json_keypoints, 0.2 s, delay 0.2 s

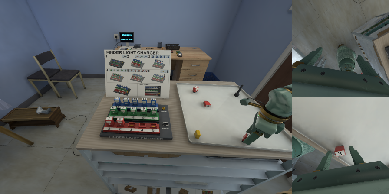R 257 -537 43, 1 1 -100, 42 -91 -1, 56. L 379 377 232, 0 0 -100, 34 -94 0, 110. Base. Head -21 39. Camera 169 -31 470, 73 -28 -62, -36 -93 0
{"right": {"points": [256.2, -538.3, 163.5, 241.3, -502.3, 43.8, 273.2, -571.4, 43.2]}, "left": {"points": [379.9, 376.5, 351.5, 401.5, 315.7, 231.3, 357.2, 438.0, 231.8]}, "base": [0.0, 0.0, 0.000], "head": [-0.371, 0.674]}

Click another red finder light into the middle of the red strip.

{"right": {"points": [255.8, -538.0, 155.8, 252.8, -526.9, 35.9, 261.8, -546.5, 35.8]}, "left": {"points": [379.9, 376.6, 351.5, 401.6, 315.8, 231.2, 357.3, 438.0, 231.7]}, "base": [0.0, 0.1, 0.000]}
